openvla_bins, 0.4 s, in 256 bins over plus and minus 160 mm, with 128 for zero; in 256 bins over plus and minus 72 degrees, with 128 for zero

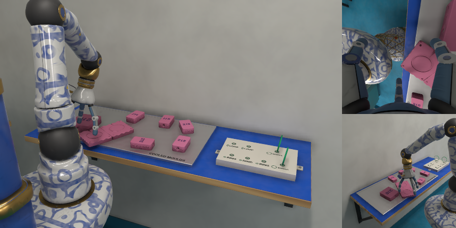R -351 42 1169, -25 95 16, 74 8 67, 142, tips 0 -80 147, 69 40 147, -69 40 147. Base. Camera 584, 0 -92 -40

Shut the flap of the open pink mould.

128 142 133 128 128 129 255 128 128 128 128 128 128 128 128 128 128 128 128
